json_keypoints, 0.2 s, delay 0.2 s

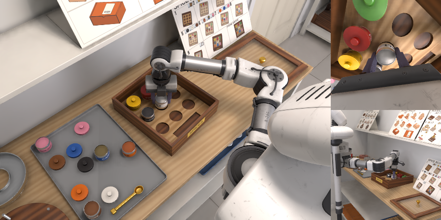R 686 -149 50, -1 1 -100, -71 -71 0, 49. Base. Camera 205 351 967, 39 -42 -82, -73 -68 1
{"arm": {"points": [687.0, -150.0, 169.7, 710.7, -124.6, 49.8, 662.1, -173.2, 49.6]}, "base": [0.0, 0.0, 0.000]}

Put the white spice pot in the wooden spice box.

{"arm": {"points": [686.1, -150.7, 154.0, 714.2, -121.2, 34.5, 658.6, -176.8, 33.6]}, "base": [0.0, -0.1, 0.000]}
